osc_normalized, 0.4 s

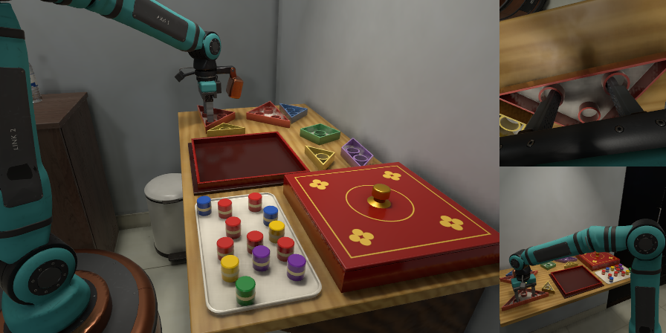R 459 462 21, 0 0 -100, -15 99 0, 69. Camera 499 -579 366, 8 88 -46, 100 -10 0

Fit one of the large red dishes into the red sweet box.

[0.001, -0.084, 0.170, -0.005, 0.007, 0.000, -0.15]
